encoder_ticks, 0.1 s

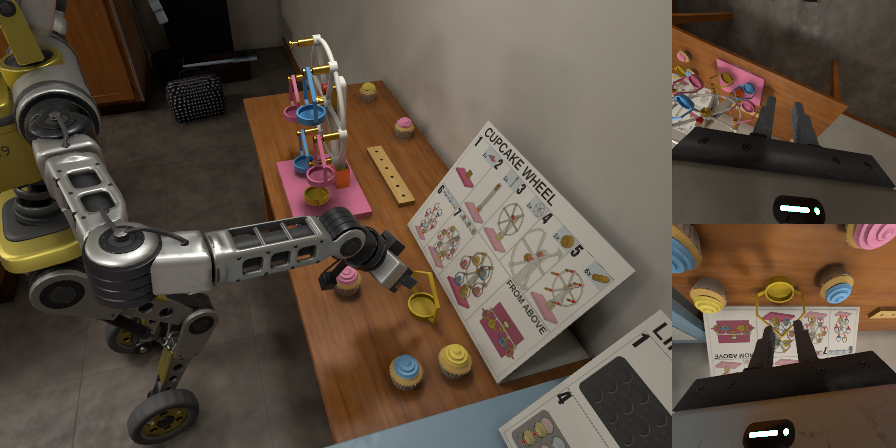R joints 85 88 -96 85 -90 41 -6, 485 -567 128, 61 -5 -79, -2 100 -8, 27. L joints 140 67 -98 122 -53 91 -128, 318 202 372, 18 -29 -94, 18 95 -26, 24. Torso joints 339. Base. Camera 117 -960 768, 36 62 -70, 86 -50 0
3011,3054,958,3015,1020,2518,1984,27,3636,2809,937,3440,1446,3079,593,24,339,0,0,2048

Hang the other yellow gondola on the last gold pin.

2989,3024,952,2934,1046,2505,2015,27,3636,2809,937,3440,1446,3079,593,24,339,0,0,2048
